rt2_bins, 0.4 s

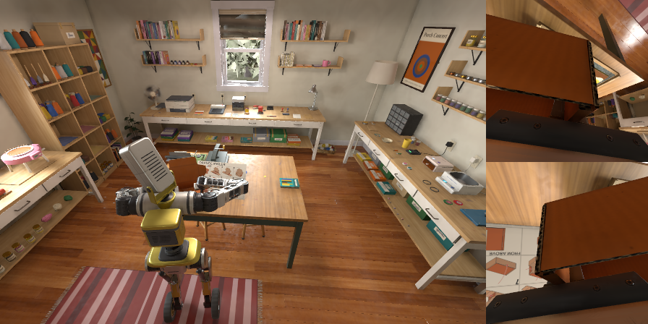R 462 -115 158, 56 11 -82, -20 98 -1, 9. L 417 105 159, 55 12 -83, -20 98 1, 9. Base. Camera -756 -349 1234, 82 -6 -56, -7 -100 0

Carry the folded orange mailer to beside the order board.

0 128 128 128 128 128 128 254 128 128 128 128 128 128 245 155 125 87
